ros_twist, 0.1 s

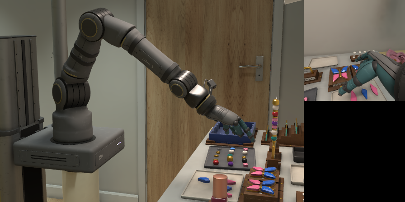R 610 -55 147, 36 47 -81, 79 -62 -1, 61, tips 13 -11 103, 13 89 104, 5 37 62. Base. Camera 717 -1261 466, -28 94 -18, 96 29 0

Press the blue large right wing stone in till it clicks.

finished: true
